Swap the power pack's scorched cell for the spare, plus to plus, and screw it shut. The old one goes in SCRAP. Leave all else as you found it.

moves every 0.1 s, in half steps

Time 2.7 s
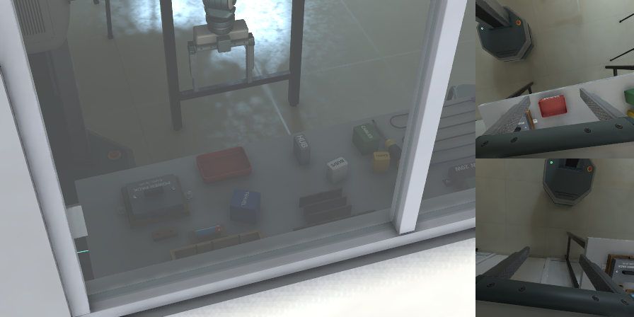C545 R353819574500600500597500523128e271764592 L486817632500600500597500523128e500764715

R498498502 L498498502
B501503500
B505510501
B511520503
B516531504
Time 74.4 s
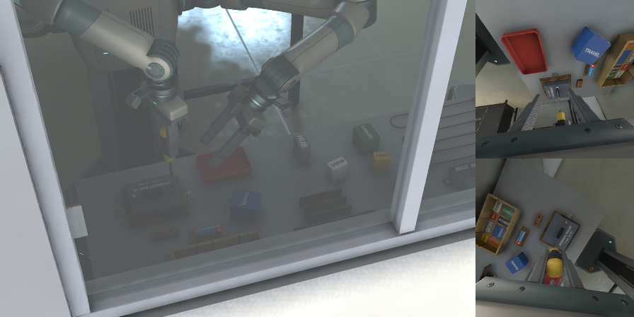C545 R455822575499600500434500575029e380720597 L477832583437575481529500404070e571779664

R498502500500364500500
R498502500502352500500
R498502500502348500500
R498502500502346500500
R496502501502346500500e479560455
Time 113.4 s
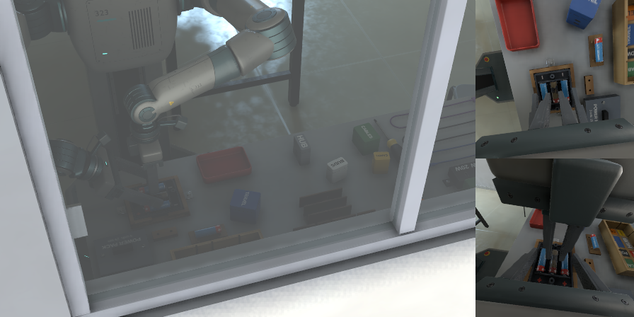C545 R445852572573565522530500404090e314797577 L443850571500600500529500404020e515764613

hold
hold
hold
R502496502
R505496503
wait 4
R500500502 L500502502
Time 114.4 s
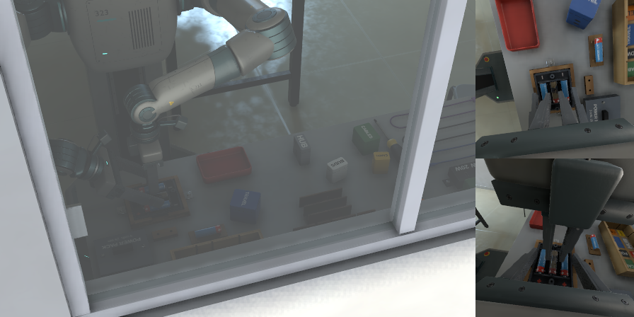C545 R446852572573565522530500404090e315797577 L443850571500600500529500404020e515764613

R500504502 L500510502
R500510502 L501522504
R500514502 L503532504
R498518502 L501538504
R498520502500502500500 L501536504e495522493
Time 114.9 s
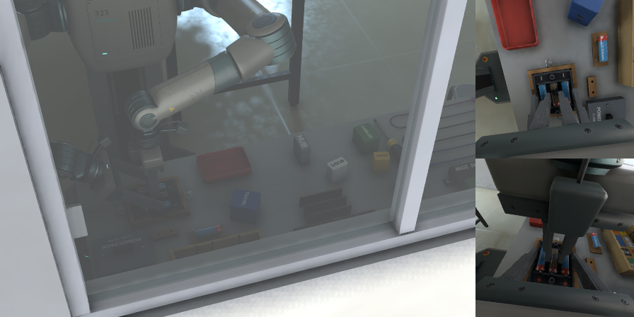C545 R445855572573565522530500404090e315798577 L443855572500600500529500404020e516767613

R498520500 L500532502e493518493
R498518502 L502524502
R500512502 L502516502500500500500
R500510502 L503510504
hold
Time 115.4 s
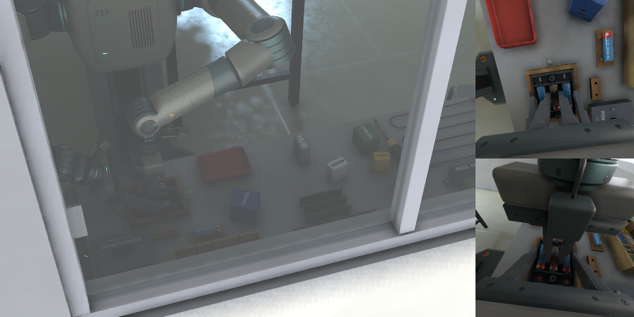C545 R445857572574564522529500404090e314800577 L443859571500600500529500404020e515769612

L500504502502500500480
R500510502
hold
L500500502500500500500
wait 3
R500510502498500502500 L501498504
L501494504
L501486504
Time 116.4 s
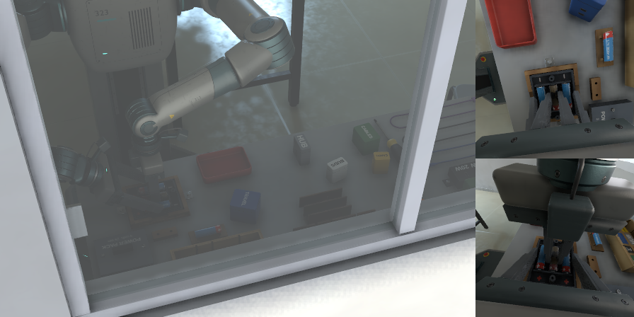C545 R445857572574564523529501404089e314801577 L443860571500600500529500404017e515769612

L501478504
L501470504
L500464502
L502464500
R500508500 L504456501
